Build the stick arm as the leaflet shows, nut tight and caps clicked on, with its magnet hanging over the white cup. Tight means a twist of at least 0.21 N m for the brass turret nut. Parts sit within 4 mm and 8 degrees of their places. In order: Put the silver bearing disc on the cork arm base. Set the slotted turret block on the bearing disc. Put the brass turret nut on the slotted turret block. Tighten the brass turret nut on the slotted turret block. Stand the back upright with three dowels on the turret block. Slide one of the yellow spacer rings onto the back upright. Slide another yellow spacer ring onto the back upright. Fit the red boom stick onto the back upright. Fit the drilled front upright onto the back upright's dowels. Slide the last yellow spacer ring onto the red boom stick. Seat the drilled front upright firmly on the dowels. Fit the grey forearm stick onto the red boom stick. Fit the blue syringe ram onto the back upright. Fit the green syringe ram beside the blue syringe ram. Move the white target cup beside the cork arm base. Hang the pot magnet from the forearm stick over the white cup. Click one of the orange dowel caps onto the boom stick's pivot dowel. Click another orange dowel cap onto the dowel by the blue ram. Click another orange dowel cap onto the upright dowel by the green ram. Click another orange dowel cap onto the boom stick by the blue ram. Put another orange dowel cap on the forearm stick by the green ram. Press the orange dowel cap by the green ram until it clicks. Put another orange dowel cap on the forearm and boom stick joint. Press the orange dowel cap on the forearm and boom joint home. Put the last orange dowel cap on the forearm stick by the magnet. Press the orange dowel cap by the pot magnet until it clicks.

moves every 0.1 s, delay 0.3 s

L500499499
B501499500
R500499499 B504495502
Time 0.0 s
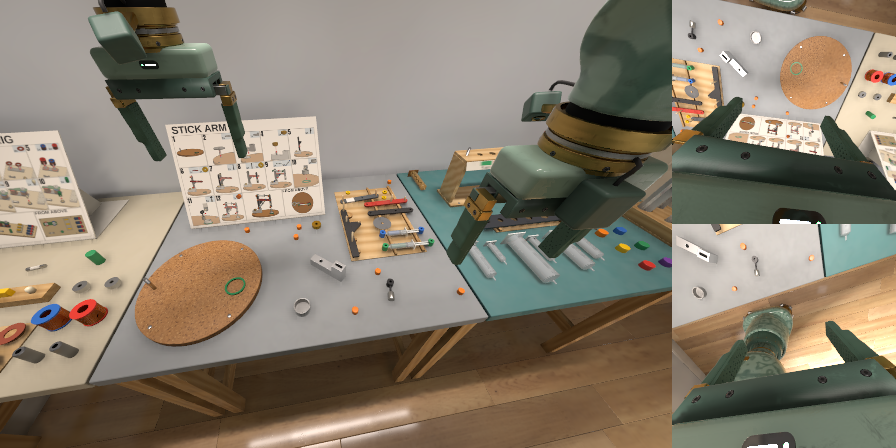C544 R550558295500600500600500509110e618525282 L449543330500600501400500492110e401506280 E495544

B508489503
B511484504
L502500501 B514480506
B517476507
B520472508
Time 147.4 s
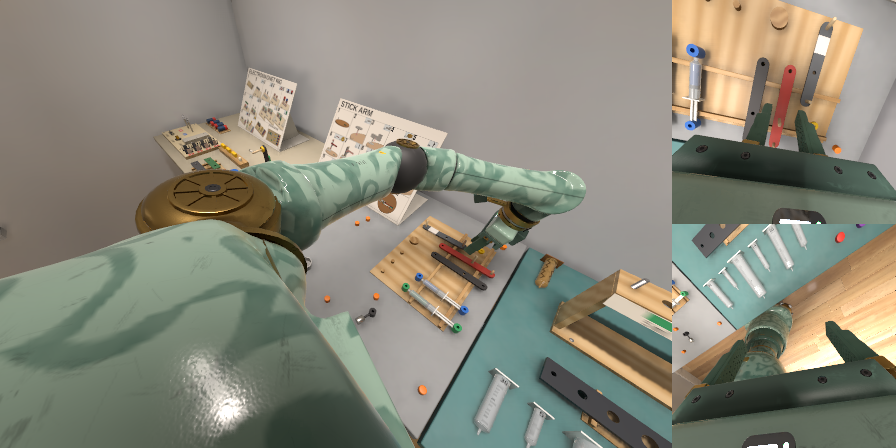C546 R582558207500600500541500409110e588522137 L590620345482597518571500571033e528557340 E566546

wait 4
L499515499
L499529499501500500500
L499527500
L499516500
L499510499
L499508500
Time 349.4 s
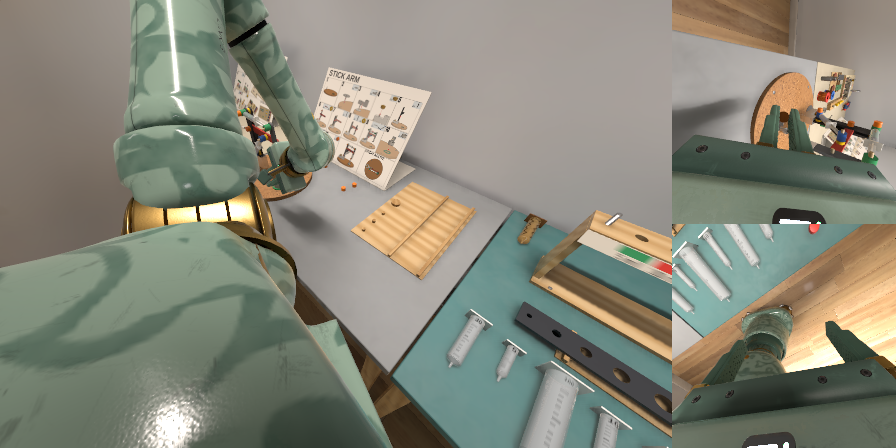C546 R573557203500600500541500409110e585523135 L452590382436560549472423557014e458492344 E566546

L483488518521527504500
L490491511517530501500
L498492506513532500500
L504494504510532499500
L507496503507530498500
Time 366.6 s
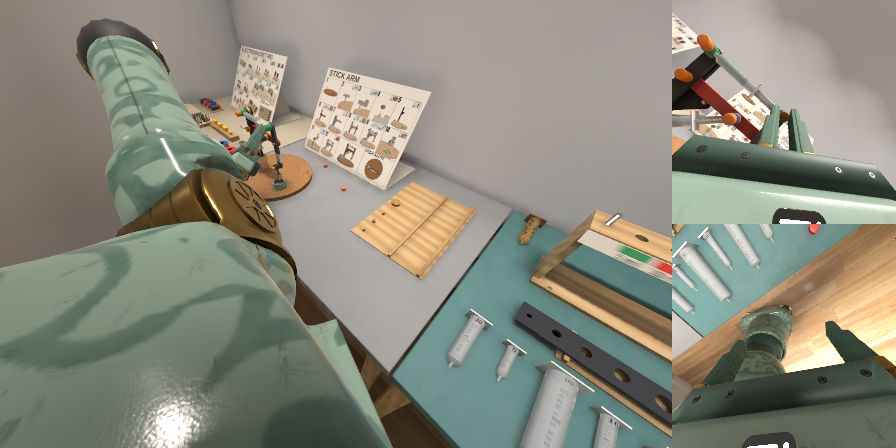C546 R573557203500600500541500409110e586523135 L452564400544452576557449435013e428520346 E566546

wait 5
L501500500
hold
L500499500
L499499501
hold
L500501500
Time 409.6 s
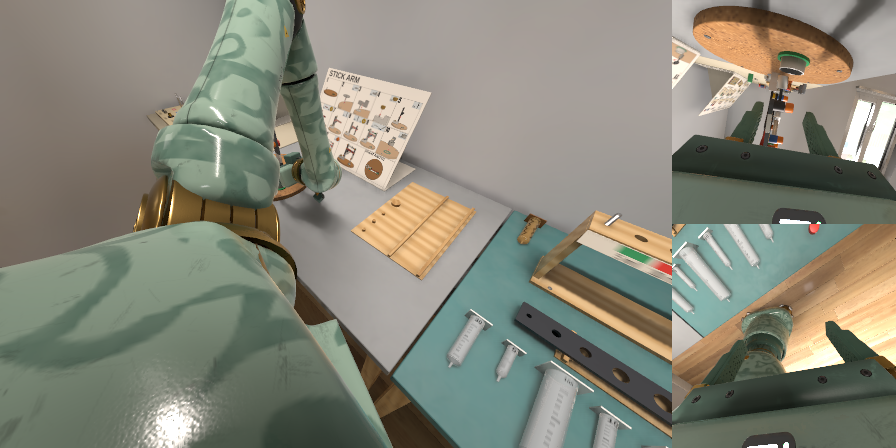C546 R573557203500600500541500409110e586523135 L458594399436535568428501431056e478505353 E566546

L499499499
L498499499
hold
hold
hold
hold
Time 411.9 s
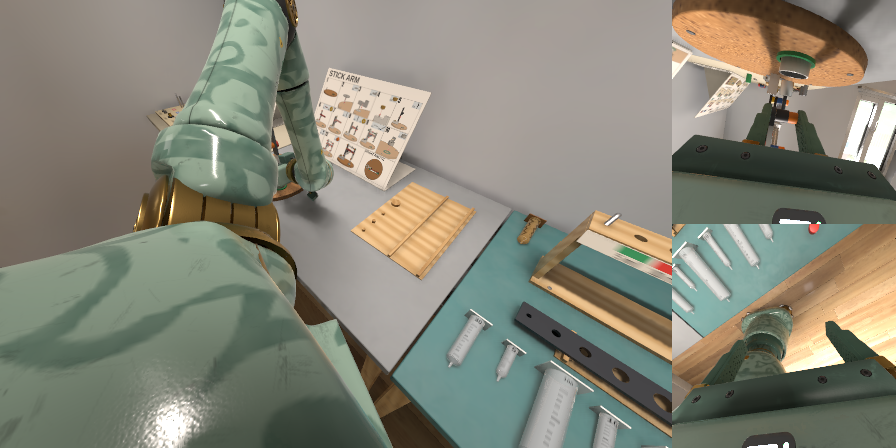C546 R573557203500600500541500409110e586523135 L453597404436534569427501431033e475508355 E566546

hold
L499500501
hold
L503498497
L509496490
L517493482
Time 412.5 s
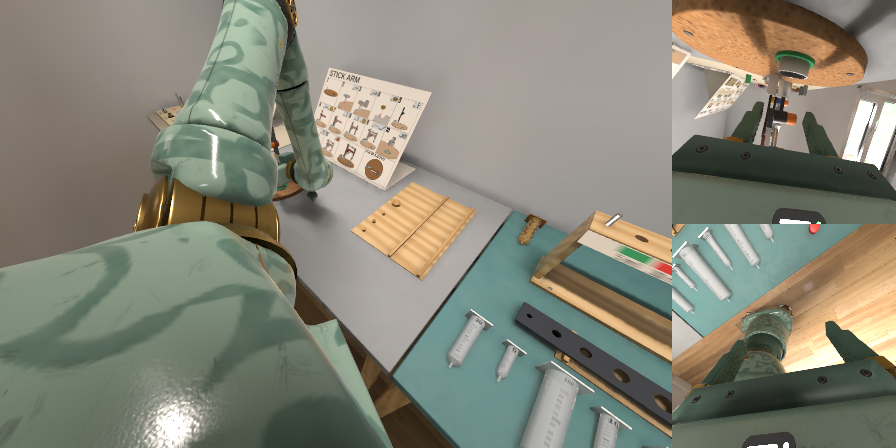C546 R573557203500600500541500409110e586523135 L452597404436535568427500431055e475508355 E566546

L524490474e511493495
L527490470e502495497
L526490472e497498499
L521492477500499500500e498499500
L514494484e499502501
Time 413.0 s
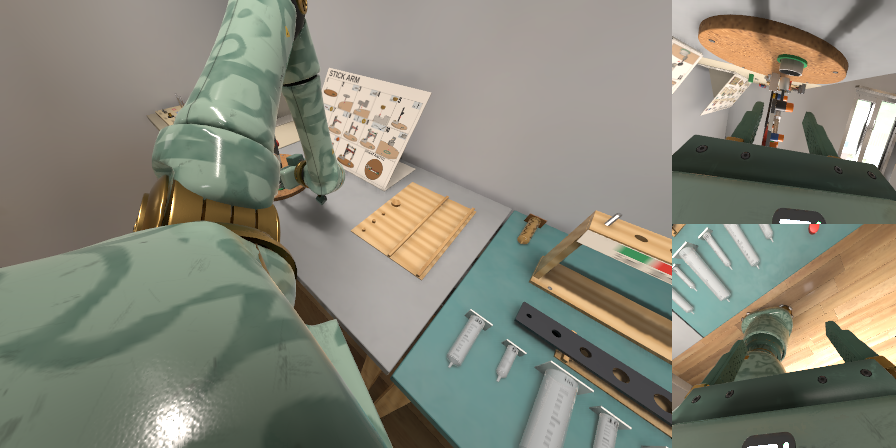C546 R573557203500600500541500409110e586523135 L461594395436535569427500432055e478505353 E566546

L508497491e500502501
L503499496
hold
hold
hold
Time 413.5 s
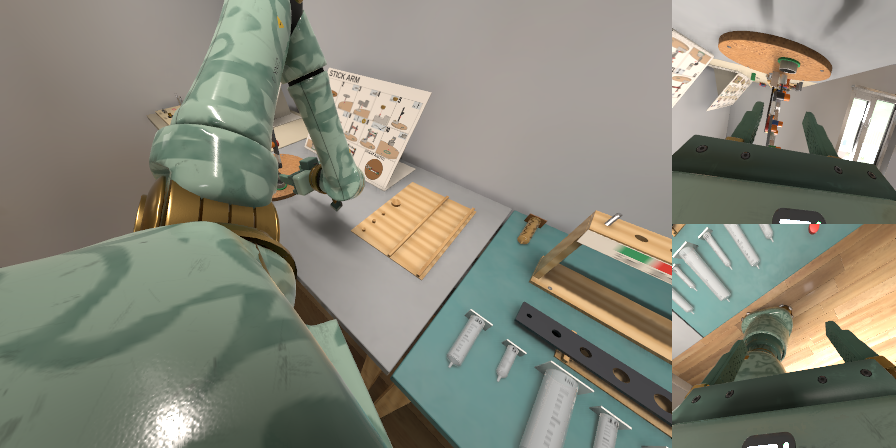C546 R573557203500600500541500409110e586523135 L470590386436535568427500431055e478504353 E566546

hold
hold
hold
hold
hold
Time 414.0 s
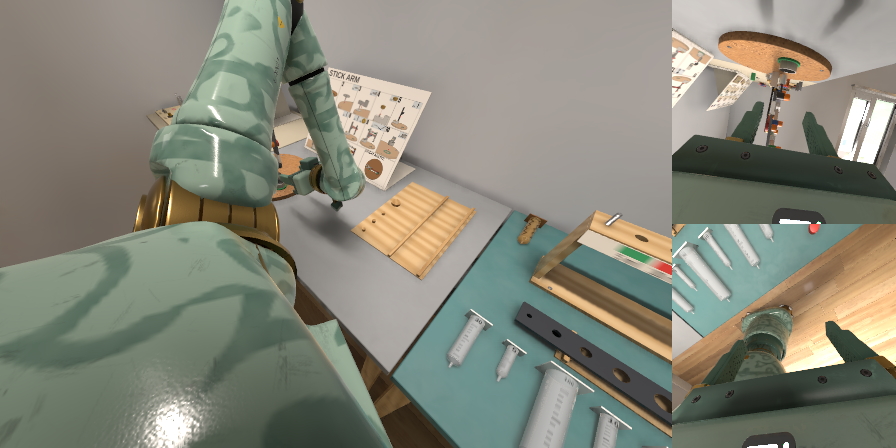C546 R573557203500600500541500409110e586523135 L470590386435535568427500431055e478504353 E566546

hold
hold
hold
hold
hold
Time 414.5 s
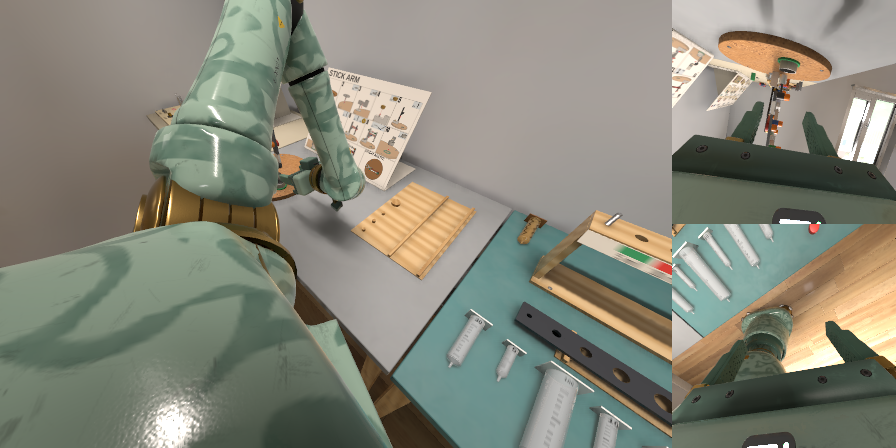C546 R573557203500600500541500409110e586523135 L470590386435535568428500431055e478504353 E566546

done
